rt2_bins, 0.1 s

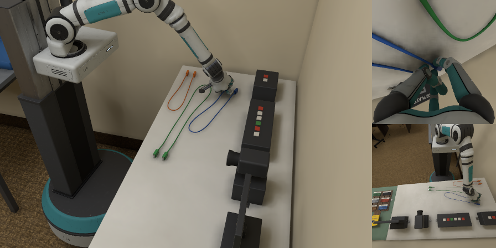R 635 384 19, 11 58 -81, 14 80 59, 40, tips 0 28 100, 9 -3 146, 21 28 147, -12 17 146, -19 -6 147. Base. Camera 978 -991 1012, -28 70 -66, 93 37 0

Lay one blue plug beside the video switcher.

0 127 128 128 128 128 135 191 128 128 128 128 128 128 128 128 128 128 128 128 128 128 128 128 128 128
